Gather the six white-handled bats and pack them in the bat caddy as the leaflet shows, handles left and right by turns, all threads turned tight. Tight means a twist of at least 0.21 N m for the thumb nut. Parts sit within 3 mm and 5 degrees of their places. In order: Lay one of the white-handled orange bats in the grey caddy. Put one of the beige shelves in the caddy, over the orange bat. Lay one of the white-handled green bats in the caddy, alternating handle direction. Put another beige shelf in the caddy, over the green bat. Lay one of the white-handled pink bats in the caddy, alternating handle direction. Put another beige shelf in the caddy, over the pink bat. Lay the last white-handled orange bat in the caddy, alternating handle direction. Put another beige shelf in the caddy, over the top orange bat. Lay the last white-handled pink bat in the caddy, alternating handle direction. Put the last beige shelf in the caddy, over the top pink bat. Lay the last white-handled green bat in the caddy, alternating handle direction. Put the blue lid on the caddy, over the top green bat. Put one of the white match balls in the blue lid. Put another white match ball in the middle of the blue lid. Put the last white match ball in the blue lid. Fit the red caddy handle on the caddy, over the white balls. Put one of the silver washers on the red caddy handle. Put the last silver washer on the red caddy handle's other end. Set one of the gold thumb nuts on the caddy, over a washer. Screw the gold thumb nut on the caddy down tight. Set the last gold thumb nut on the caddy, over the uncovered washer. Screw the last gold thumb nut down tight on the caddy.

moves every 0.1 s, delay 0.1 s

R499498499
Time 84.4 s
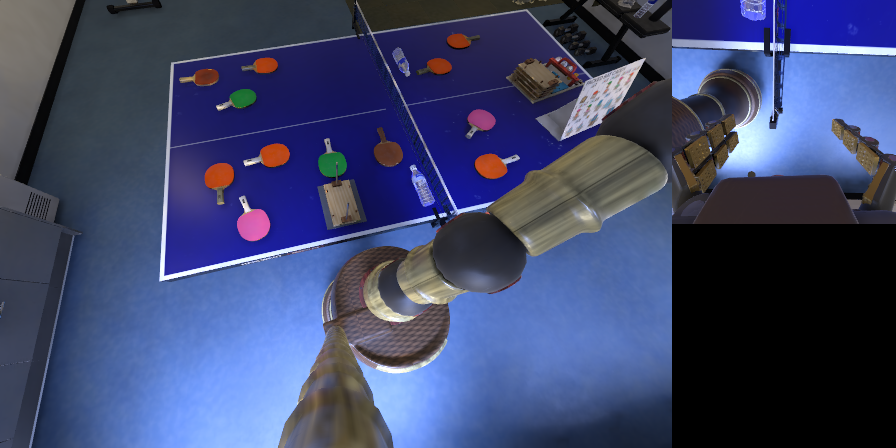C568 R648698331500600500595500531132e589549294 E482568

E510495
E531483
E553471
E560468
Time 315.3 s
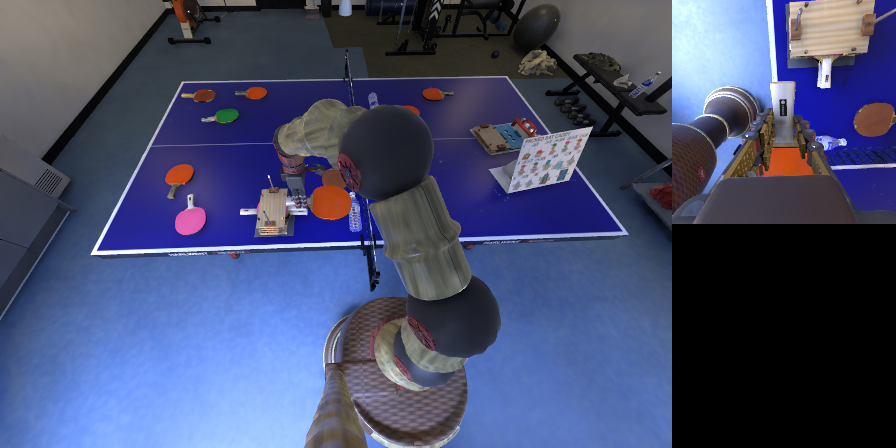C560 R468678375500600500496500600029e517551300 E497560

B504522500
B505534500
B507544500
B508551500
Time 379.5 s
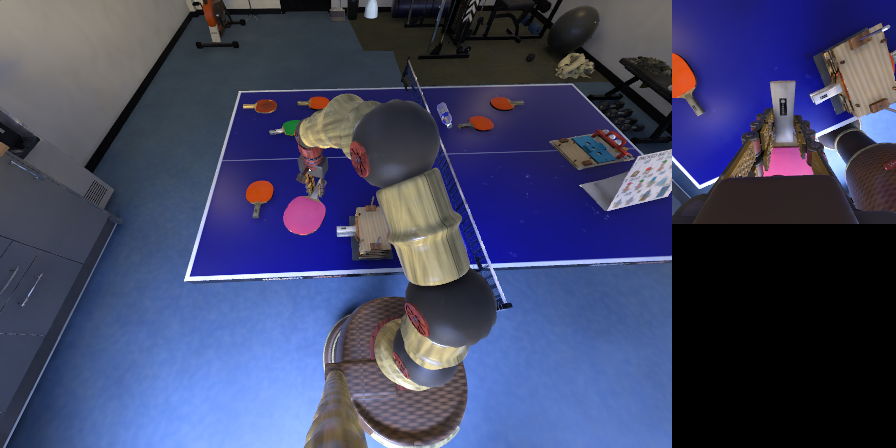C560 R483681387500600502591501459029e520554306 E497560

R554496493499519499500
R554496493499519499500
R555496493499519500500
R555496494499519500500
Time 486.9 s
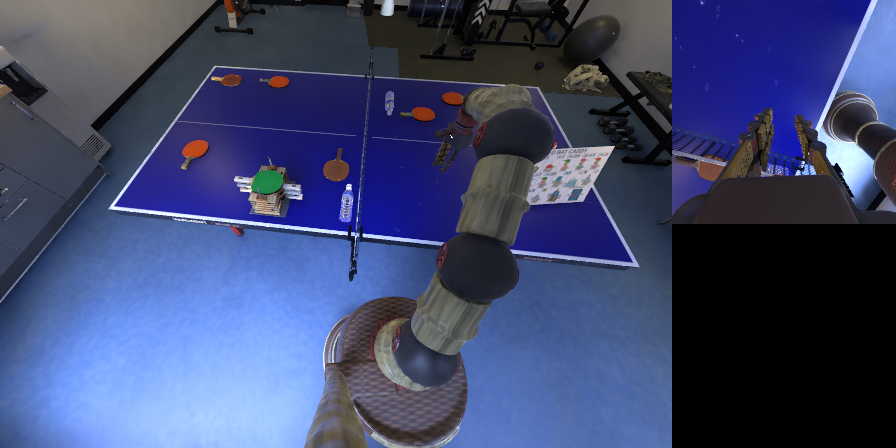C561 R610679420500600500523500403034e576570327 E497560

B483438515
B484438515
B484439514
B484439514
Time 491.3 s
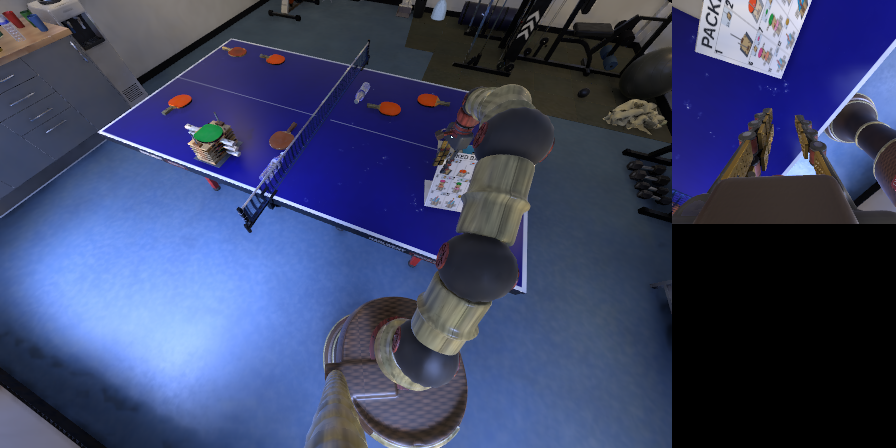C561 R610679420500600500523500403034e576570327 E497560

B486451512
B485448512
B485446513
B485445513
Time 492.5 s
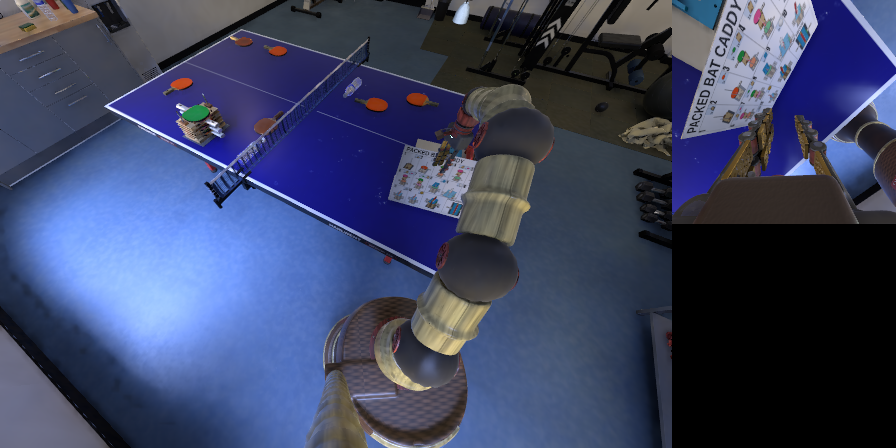C561 R610679420500600500523500403034e576570327 E497560

B483439515
B483439514
B483439514
B483440515
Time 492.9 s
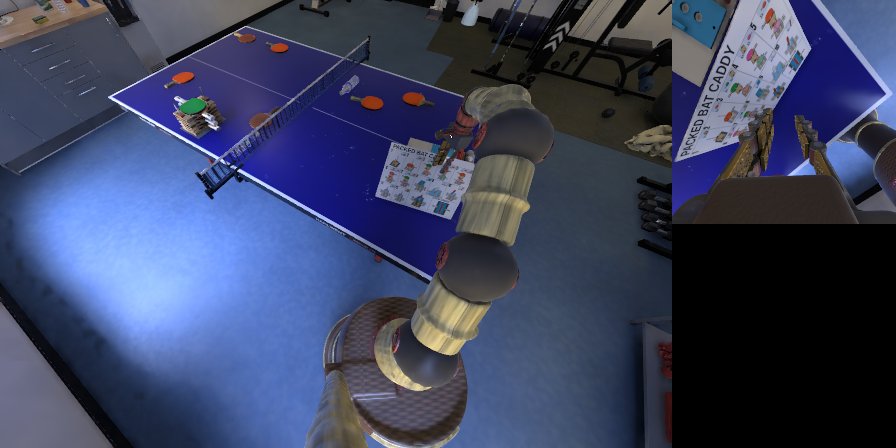C561 R610679420500600500523500403034e576570327 E497560

B483441515
B484442514
B484443513
B485445513
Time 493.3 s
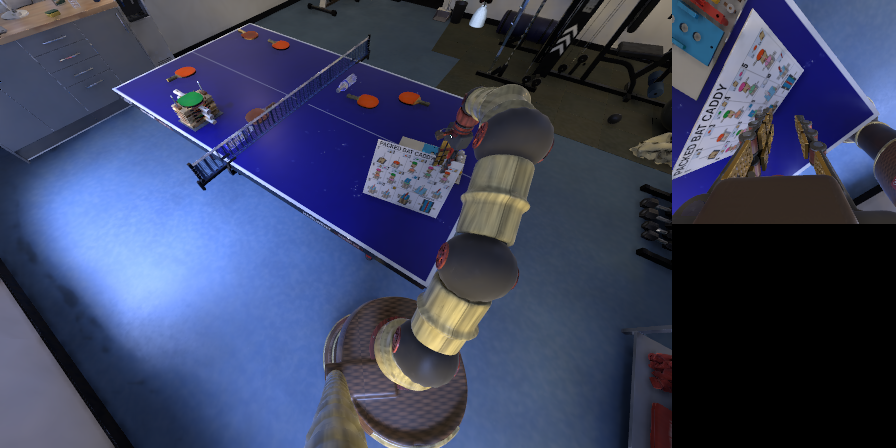C561 R610679420500600500523500403034e576570328 E497560

B485447513
B486448513
B486450512
B487453512
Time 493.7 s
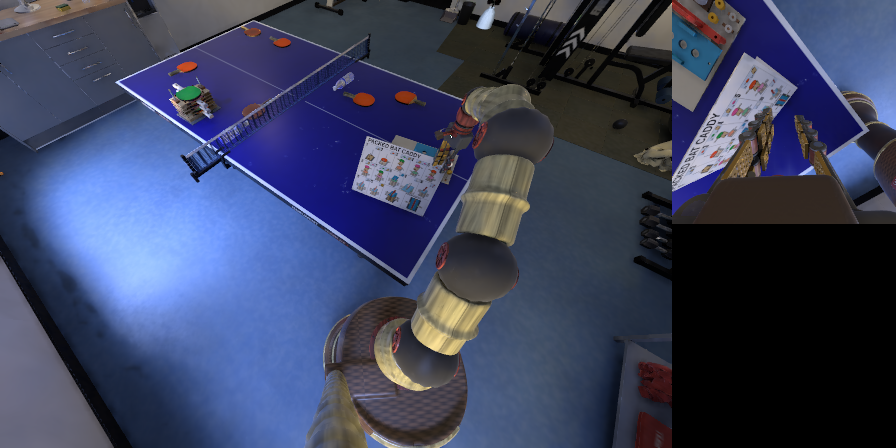C561 R610679420500600500523500403034e576570328 E497560

B487455511
B488457510
B489460510
B489463509
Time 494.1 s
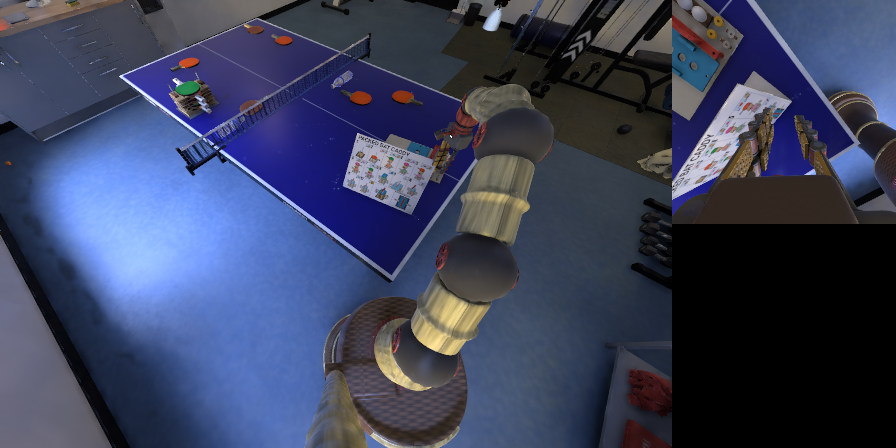C561 R610679420500600500523500403034e575570328 E497560

B490466508
B491469508
B492472507
B493475506
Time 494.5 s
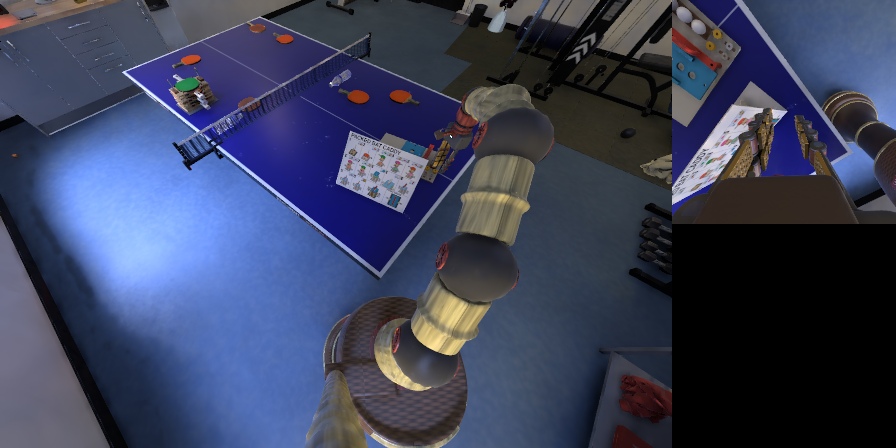C561 R610679420500600500523500403034e575570327 E497560

B494478505
B495481505
B496485504
B496488503
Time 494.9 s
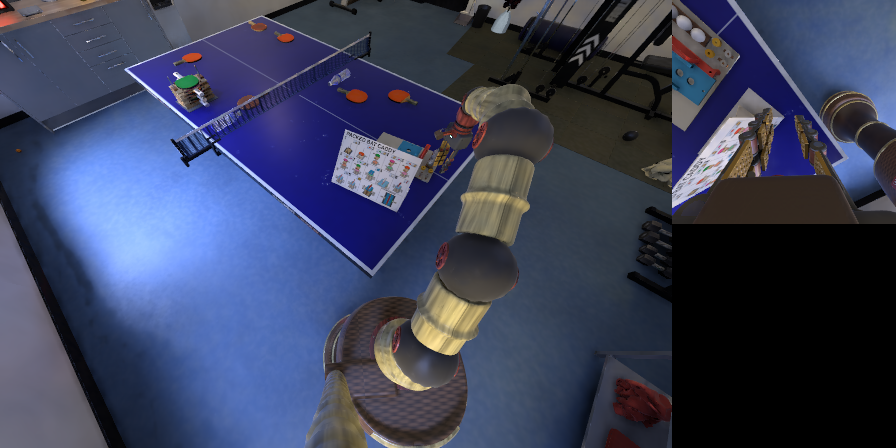C561 R610679420500600500523500403034e575570327 E497560

B497492502
B499495501
hold
hold
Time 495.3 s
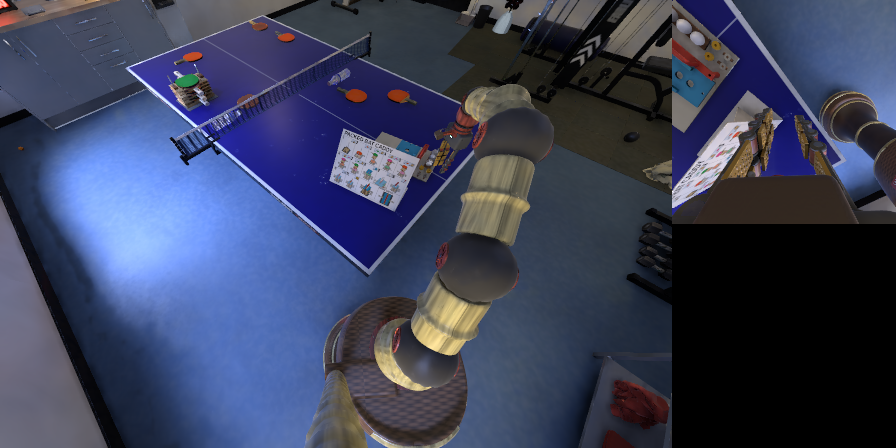C561 R610679420500600500523500403034e575570328 E497560

hold
hold
hold
hold
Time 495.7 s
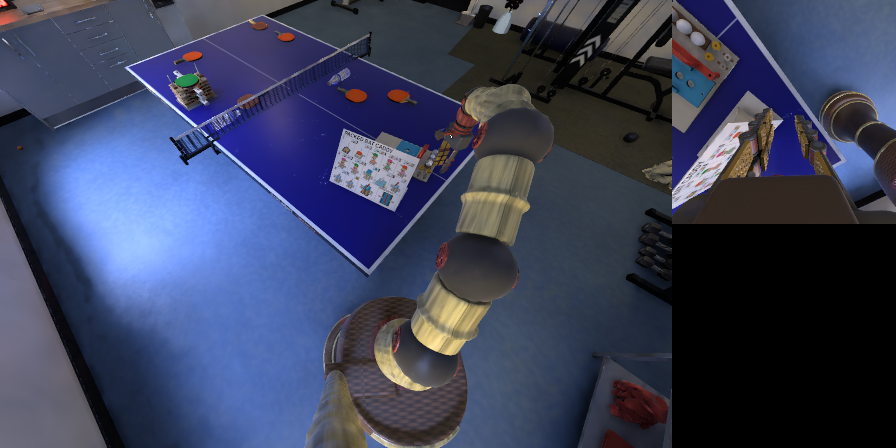C561 R610679420500600500523500403034e576570327 E497560

hold
hold
B500499501
B501495503
B503490507
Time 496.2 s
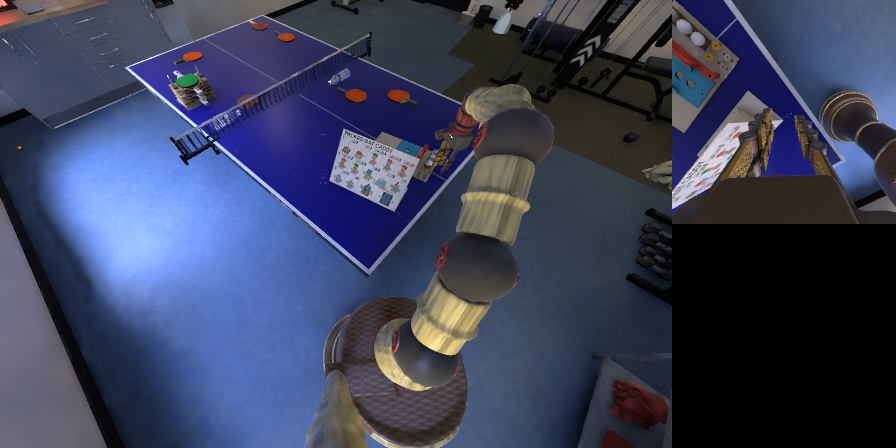C561 R610679420500600500522500403034e576570327 E497560

B504483511
B506476515
B508471519
B510465523
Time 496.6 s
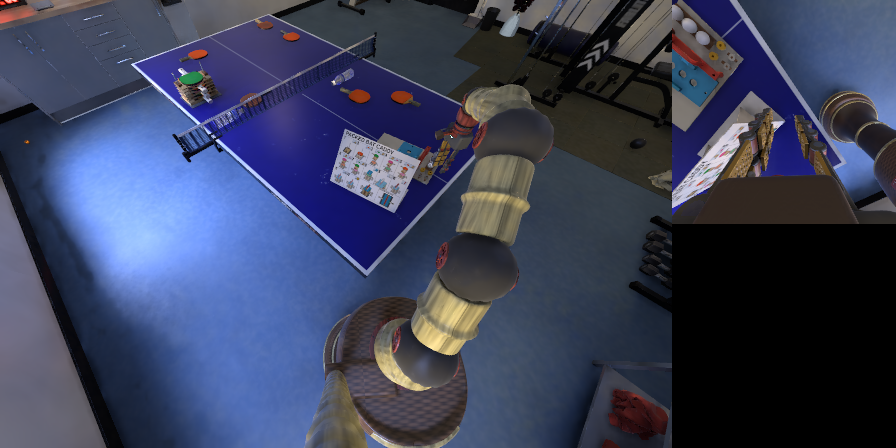C561 R611679420500600500522500403034e577570328 E497560

B511459527
B512454530
B514450533
B515446536
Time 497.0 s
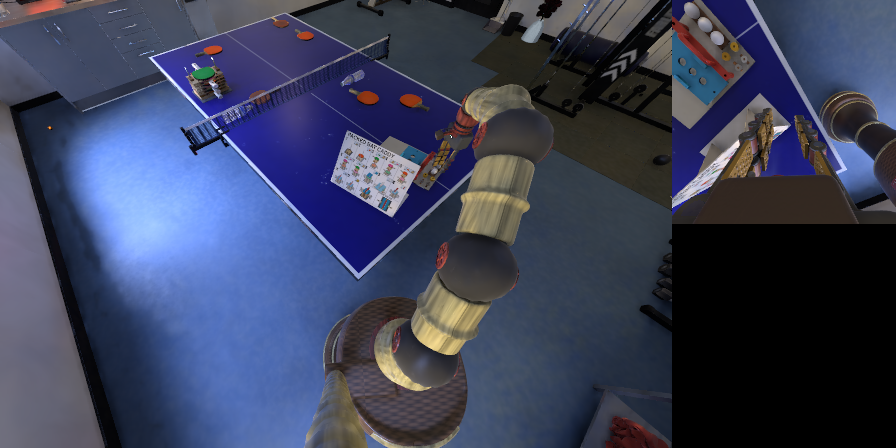C561 R610679420500600500523500403034e577571328 E497560

B516441539
B518438541
B519435543
B519433545
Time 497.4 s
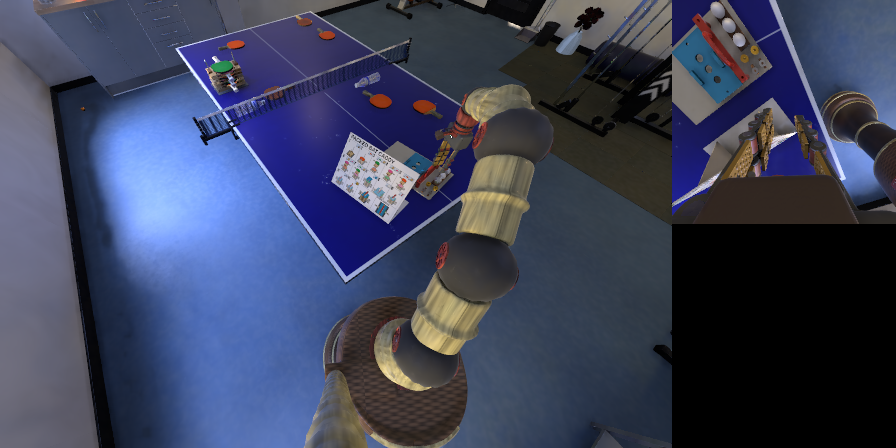C560 R610679420500600500523500403034e576571328 E497560

B520431546
B521430546
B521429547
B520429547
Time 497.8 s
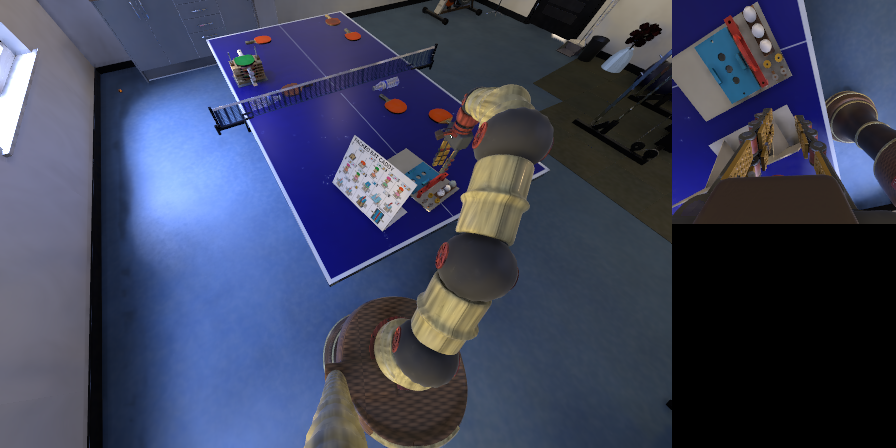C561 R610679420500600500523500403034e576571328 E497560

B520430546
B520431546
B520432545
B519434543
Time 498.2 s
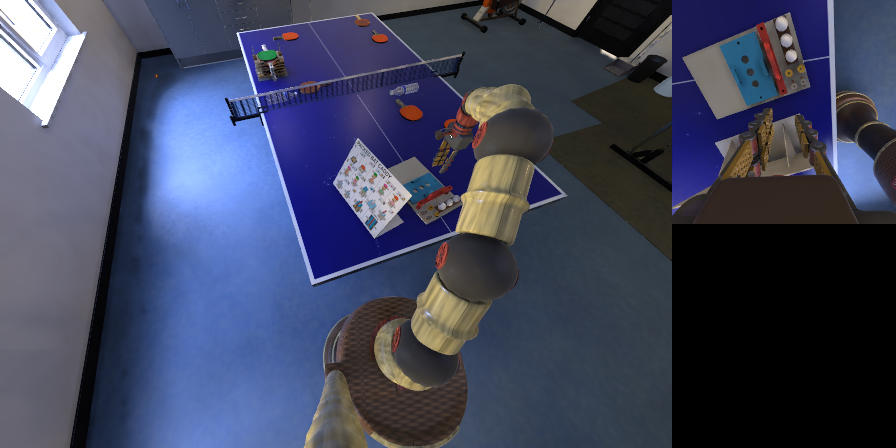C561 R610679420500600500523500403034e575571328 E497560

B518437541
B517441540
B515445537
B514449534
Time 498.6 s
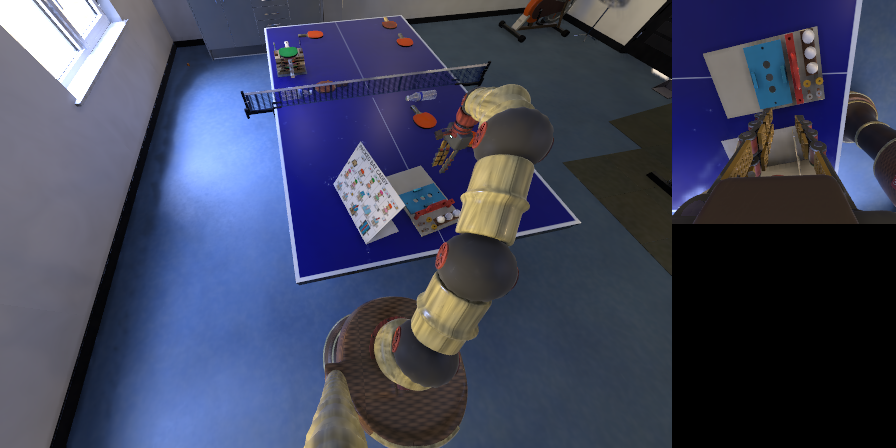C561 R609679420500600500523500403034e575570327 E497560

B513453531
B512458528
B510463524
B508469520
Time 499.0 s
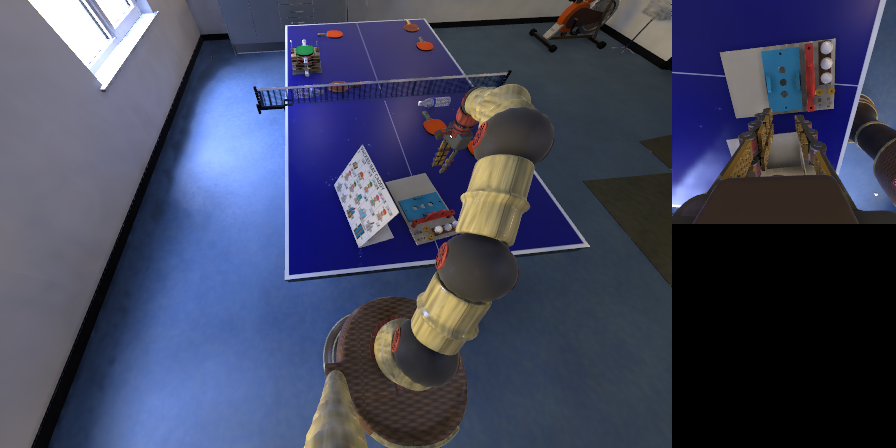C561 R609679420500600500523500403034e575570327 E497560

B506475516
B505481512
B503488508
B501494504
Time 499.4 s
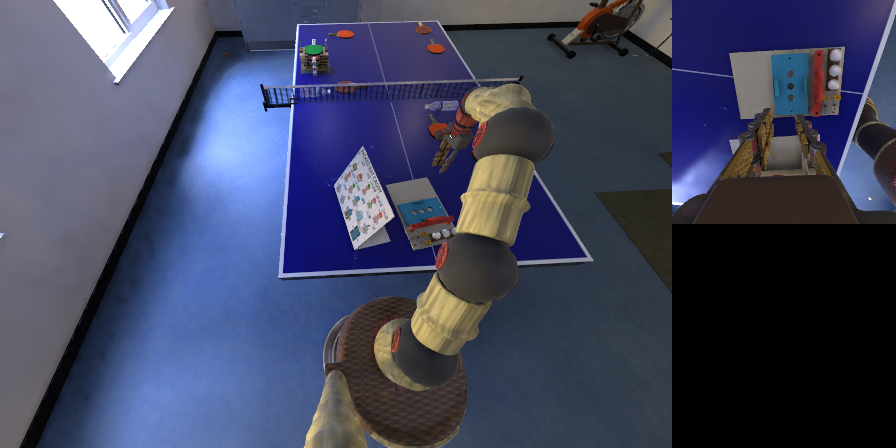C561 R609679420500600500523500403034e575570327 E497560

hold
hold
hold
hold
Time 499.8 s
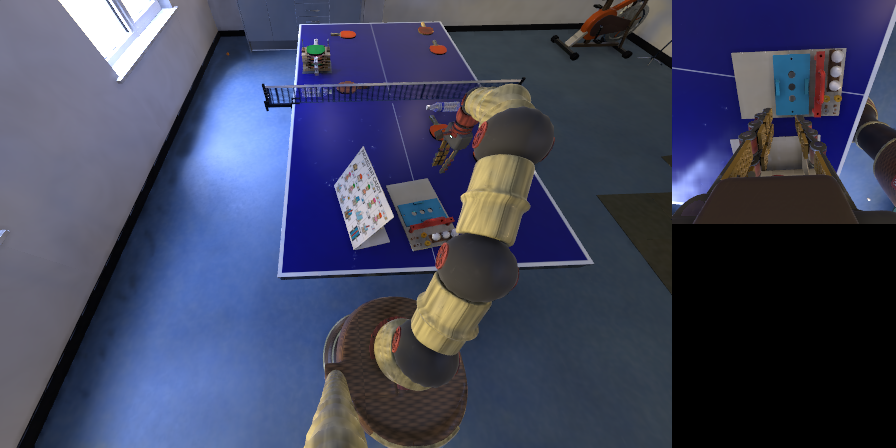C561 R610679420500600500523500403034e576570327 E497560

R500505500
R500512502
R501523504
R502532506
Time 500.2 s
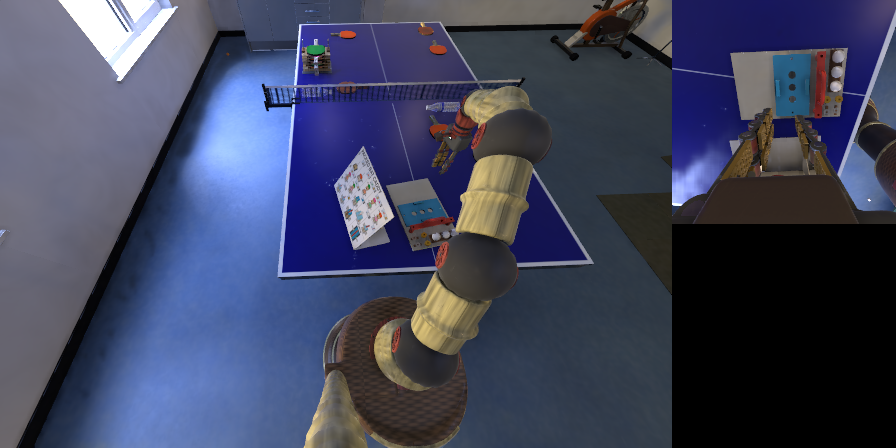C561 R610682421500600500522500403034e576572329 E497560

R503542506
R503548506
R502550505
R502550504
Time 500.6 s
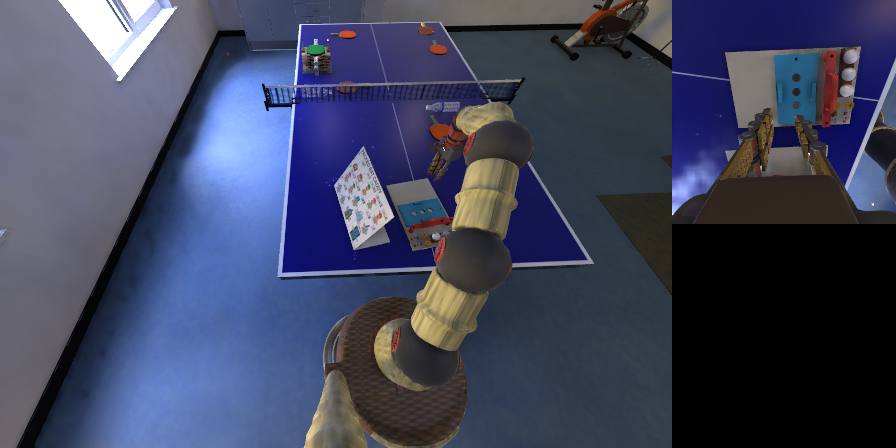C561 R612700424500600499522499403034e579583335 E497560

R501550503
R500550502
R500550501
R499549499
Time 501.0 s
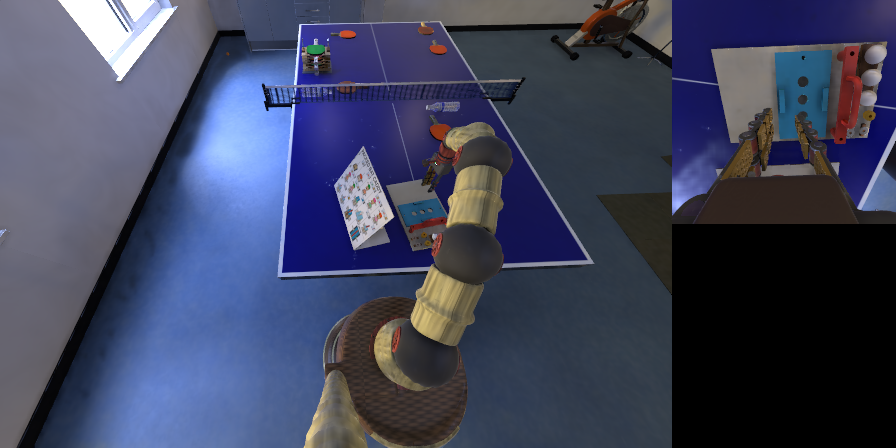C561 R613722426500600499522499403034e581597341 E497560

R499545498
R499538499
R499527499
R499516499
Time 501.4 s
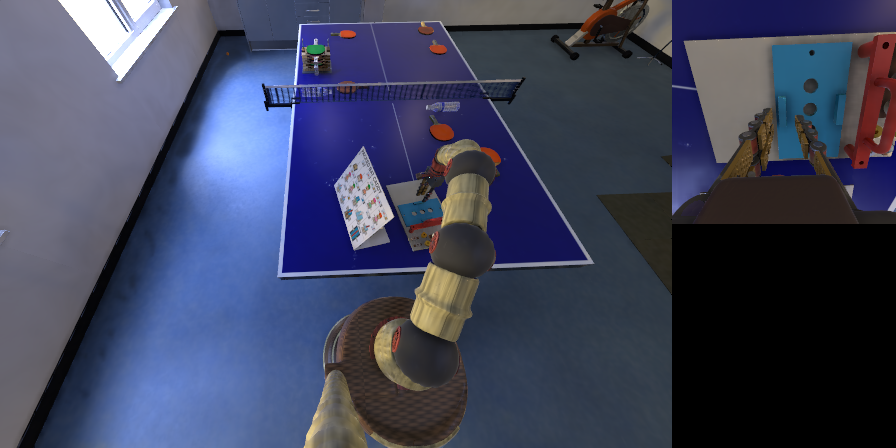C561 R613742425500600499522499403034e583611345 E497560

R499506499
hold
hold
hold
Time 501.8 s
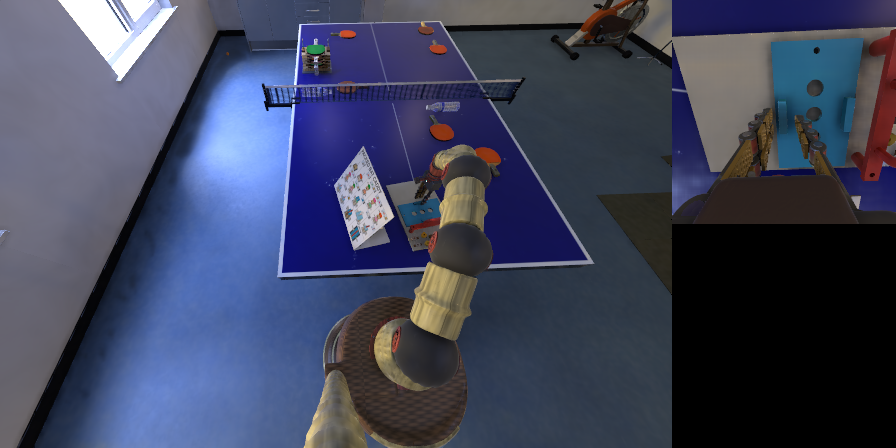C561 R613747425500600500523500403034e583614346 E497560

R499499499
R499501499501501500500
R499502499
R498502499
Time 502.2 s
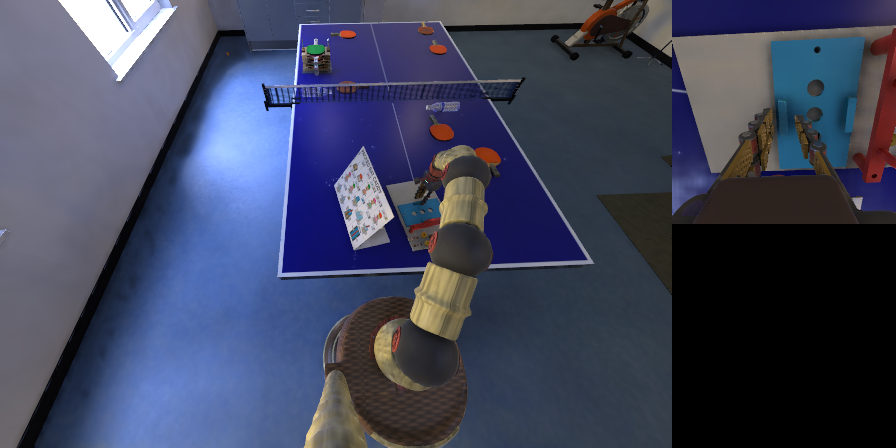C561 R613748426500600500522500402034e583614346 E497560

R498503499
R498503499
R499503499
R499502499
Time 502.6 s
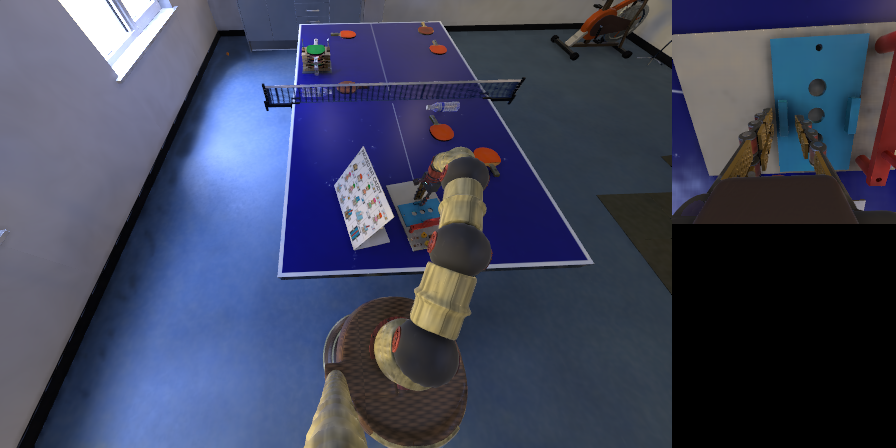C561 R612750426500600500522500402034e583616346 E497560

R499503499
R499503499
R499502499
R499501499
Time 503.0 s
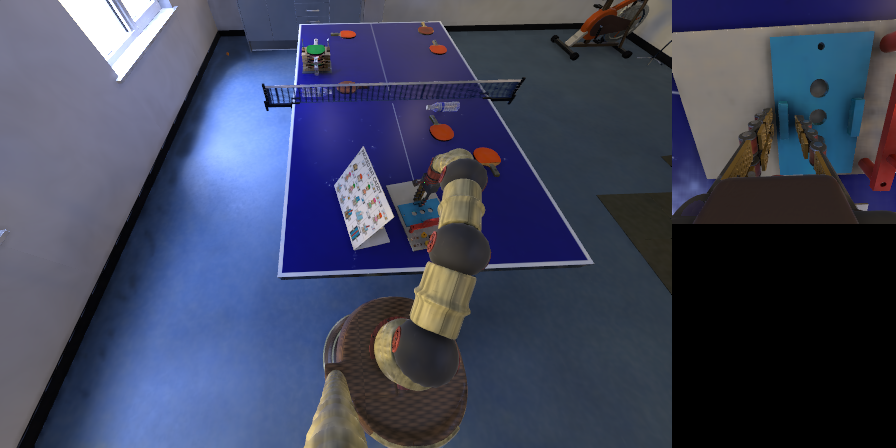C561 R612753426500600500522500402034e583618347 E497560

R499500499
hold
R499498499500500500466
hold
hold
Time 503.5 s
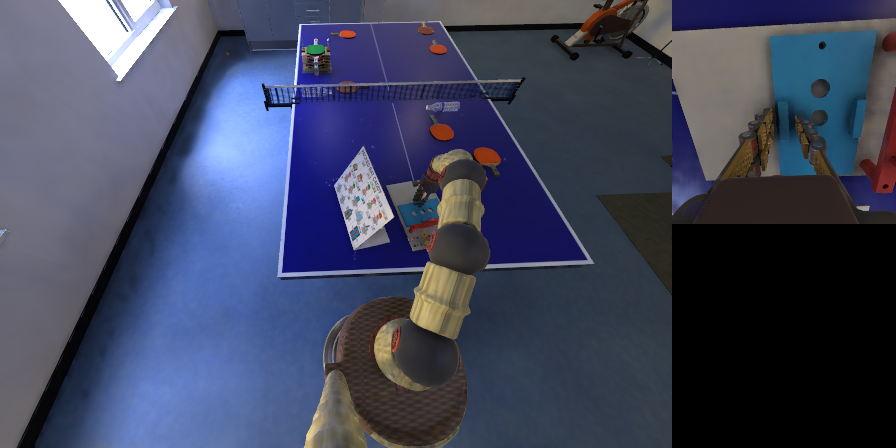C561 R612753426500600500522500402034e583618347 E497560

hold
hold
hold
hold
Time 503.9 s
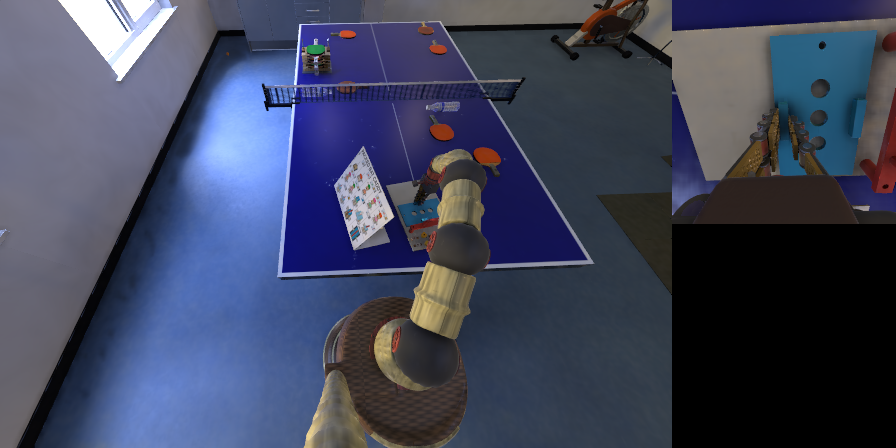C561 R612753426500600500522500402014e583619347 E497560

hold
hold
hold
hold
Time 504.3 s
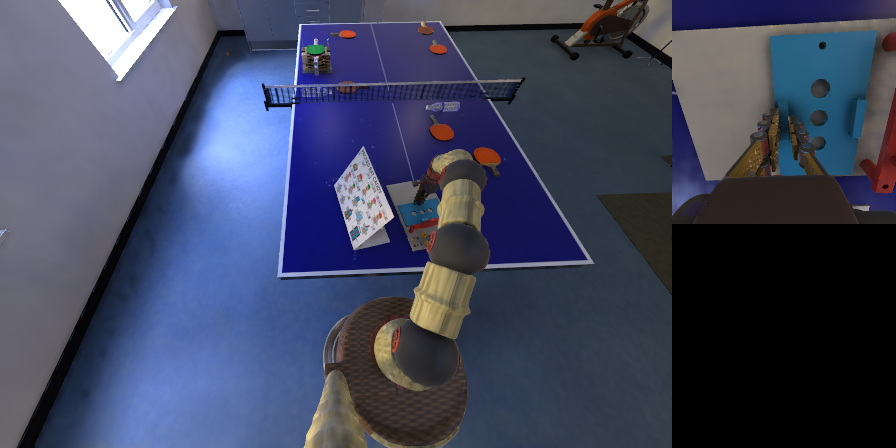C561 R612753426500600500522500402014e583619347 E497560

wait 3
R499494498
R500491498
R500487499
R499485499
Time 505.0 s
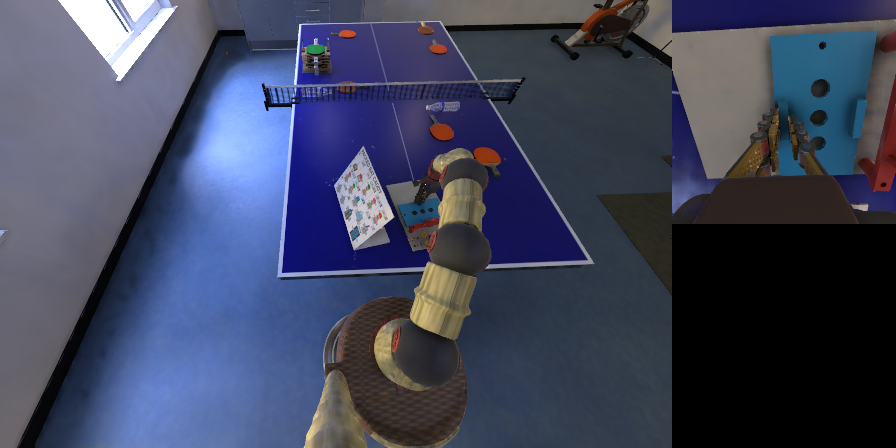C561 R612752425500600501522501402014e583617346 E497560

R499481499
R499479499
R499474499
R499469498
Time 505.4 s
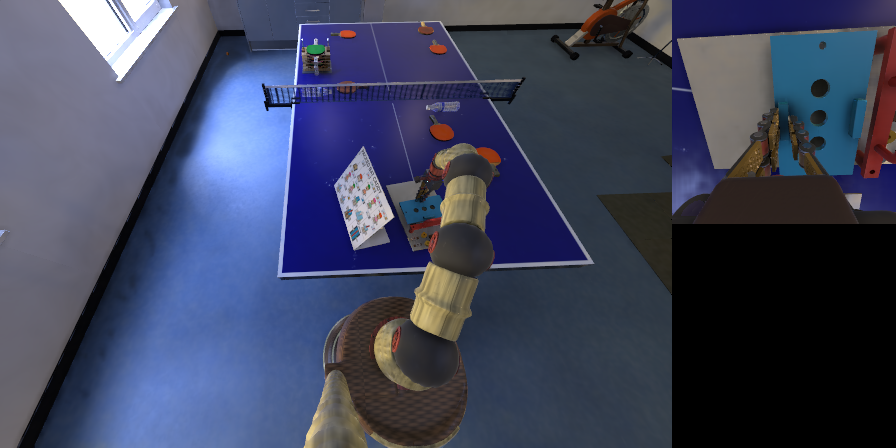C561 R612745426500600501522501402014e583612345 E497560

R499463498
R499458499
R499452499
R499448499
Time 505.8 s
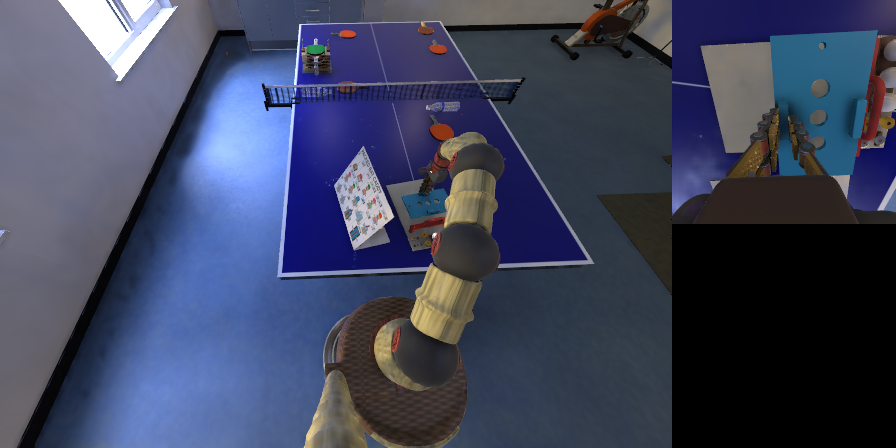C561 R612729426500600501522501402014e582602342 E497560

R499445499
R499444499
R499446499
R498449498
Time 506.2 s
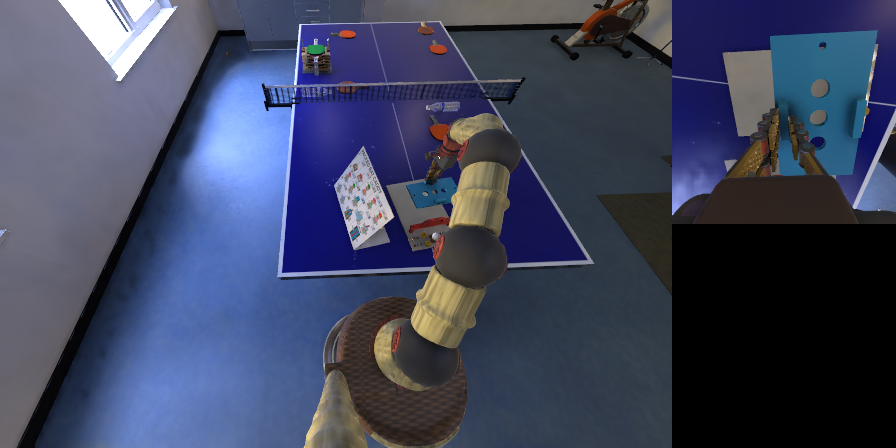C561 R612707426500600501522501402014e580588337 E497560

R495455497499499500500
R490461496499497500500
R485469494499496500500
R481474492499495500500
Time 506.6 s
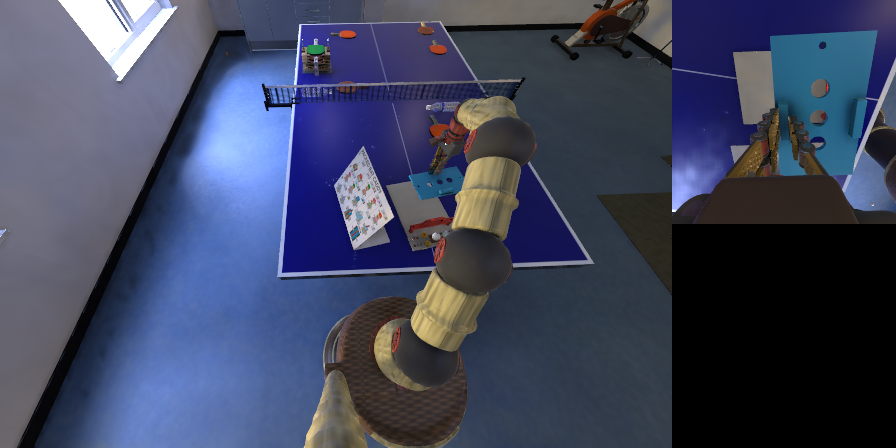C561 R609689425500600501524501403014e577578333 E497560

R476481489499493500500
R471486487500491500500
R465491485500490500500
R460494483499489500500
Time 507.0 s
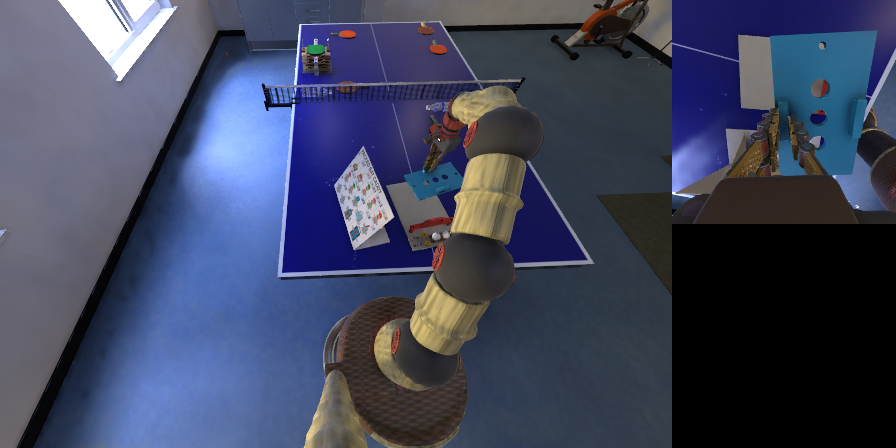C561 R599683421500600501535501406014e572570328 E497560

R455496482499487500500
R452496481499486500500
R451495480499485500500
R450495479499485500500
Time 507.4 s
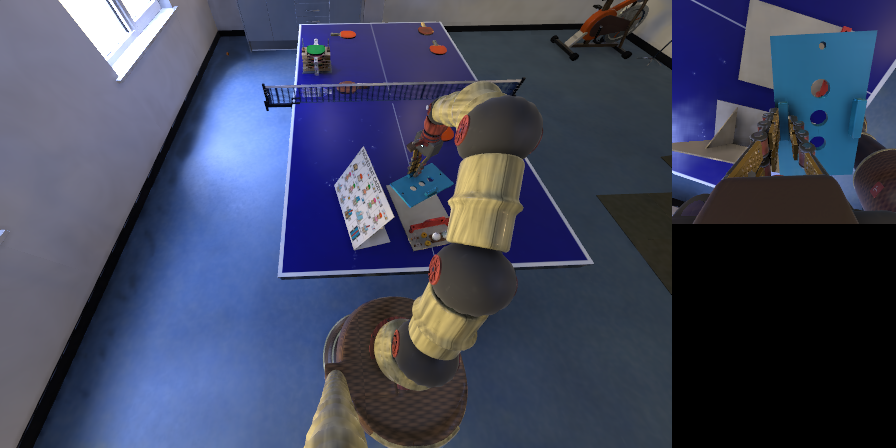C561 R580682413500600501553501415014e563562322 E497560

R449495479499485500500
R449496479499485501500
R449496479499485501500
R450496479499485500500
